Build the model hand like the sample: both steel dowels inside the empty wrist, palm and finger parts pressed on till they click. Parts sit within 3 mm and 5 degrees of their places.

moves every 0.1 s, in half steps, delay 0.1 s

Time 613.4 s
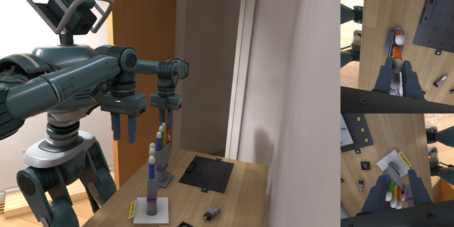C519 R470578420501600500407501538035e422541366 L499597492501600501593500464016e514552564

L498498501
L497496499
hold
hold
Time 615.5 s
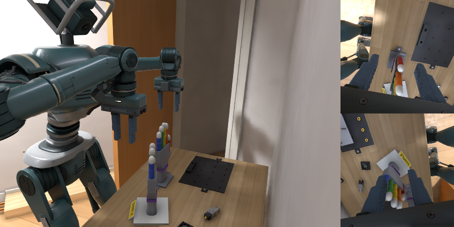C519 R471578420500600500407501538035e422541366 L502586516500600501593500463059e503547588

hold
hold
hold
hold
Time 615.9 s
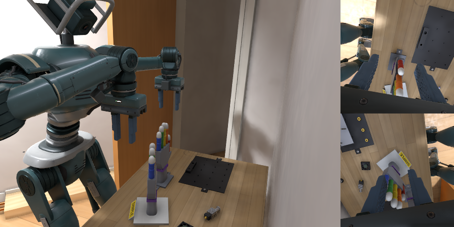C519 R471578420500600500407500538035e422541366 L502585517500600501593501463059e502547590

hold
hold
hold
hold
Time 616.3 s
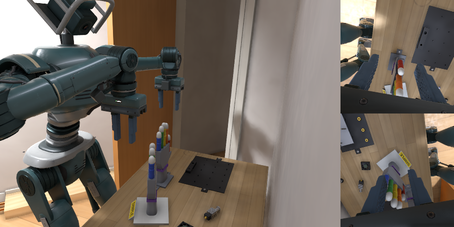C519 R471578420500600500407501538035e422541366 L502585517500600501593501463059e502547589

hold
hold
hold
hold
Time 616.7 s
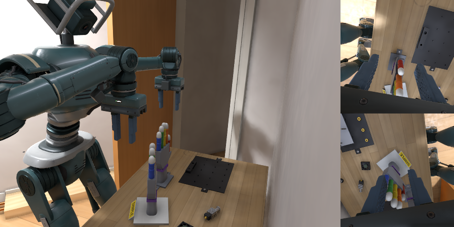C519 R471578420500600500407501538035e422541366 L502585517500600501593501463059e502547589

done
